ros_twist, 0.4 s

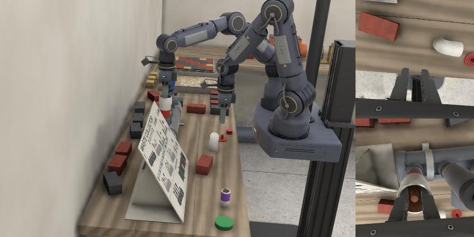R 561 83 253, 0 0 -100, 1 -100 0, 19. L 322 99 182, 1 0 -100, 0 -100 0, 19. Base. Camera 415 1753 859, 5 -92 -38, -100 -7 5

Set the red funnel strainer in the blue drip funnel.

right_twist: {linear: {x: 0.016, y: -0.052, z: 0.178}, angular: {x: -0.01, y: -0.02, z: -0.03}}
right_gripper: {position: 0.022}
left_twist: {linear: {x: 0.000, y: 0.000, z: 0.000}, angular: {x: 0.00, y: 0.00, z: 0.00}}
left_gripper: {position: 0.019}
cmd_vel: {linear: {x: 0.000, y: 0.000}, angular: {z: 0.000}}
